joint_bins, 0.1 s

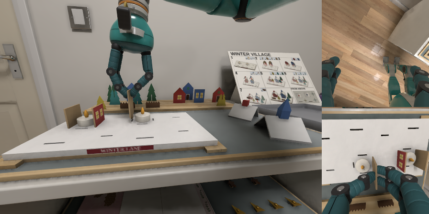R joints 121 75 -75 126 104 -82 16, 423 -140 99, 5 10 -99, 45 88 11, 0, tips 0 -6 144, 12 7 146, -12 7 146. L joints 130 96 -72 115 -64 104 -38, 423 303 211, 0 0 -100, 0 -100 0, 126, tips 0 75 145, 12 -74 147, -12 -74 147. Torso joints 355. Base. Head -34 14. Camera 168 -53 126, 80 -55 -25, -57 -82 0

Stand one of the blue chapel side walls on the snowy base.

128 128 128 128 127 128 126 0 128 127 129 128 127 127 128 128 128 128 128 128 128 128 128 128 255 128 128 128 128 128 128 128 128 128 128 128 128 128 128 128
